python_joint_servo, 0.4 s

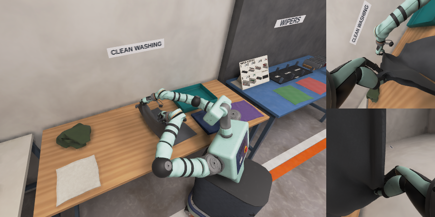R joints 104 30 -47 59 69 -58 5, 782 7 221, 60 -3 -80, 51 78 35, 0, tips 11 31 105, 19 39 104, 4 41 106. L joints 145 83 -84 128 109 -85 75, 490 143 303, 34 12 -93, -85 46 -25, 0, tips 15 -38 102, 18 -51 106, 1 -45 104. Torso joints 118. Base. Camera 33 744 1064, 45 -61 -65, -81 -58 -2
right.servo_j([1.813, 0.524, -0.827, 1.021, 1.212, -1.010, 0.089])
right.gripper.move(0.000)
right.move_thumb(0.011, 0.031, 0.105)
right.move_index(0.019, 0.039, 0.104)
right.move_middle(0.004, 0.041, 0.106)
left.servo_j([2.523, 1.457, -1.459, 2.230, 1.904, -1.491, 1.310])
left.gripper.move(0.000)
left.move_thumb(0.015, -0.038, 0.102)
left.move_index(0.018, -0.051, 0.106)
left.move_middle(0.001, -0.045, 0.104)
torso.move(0.118)
base.move(0.000, 0.000, 0.000)

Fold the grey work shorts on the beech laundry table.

right.servo_j([1.813, 0.524, -0.827, 1.021, 1.211, -1.009, 0.089])
right.move_thumb(0.014, 0.052, 0.098)
right.move_index(0.016, 0.027, 0.099)
right.move_middle(0.005, 0.032, 0.102)
left.servo_j([2.524, 1.457, -1.459, 2.230, 1.905, -1.492, 1.311])
left.move_thumb(0.019, -0.069, 0.081)
left.move_index(0.016, -0.022, 0.090)
left.move_middle(0.004, -0.034, 0.098)
